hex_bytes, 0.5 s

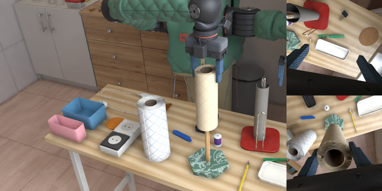R 125 528 911, -1 100 0, 80 0 -60, 66. L 411 597 920, 0 100 0, 92 0 -38, 110. Camera 888, -7 53 84, 99 12 0

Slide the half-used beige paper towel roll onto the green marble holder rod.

809800D658008008016B07FF7FC800800800801000
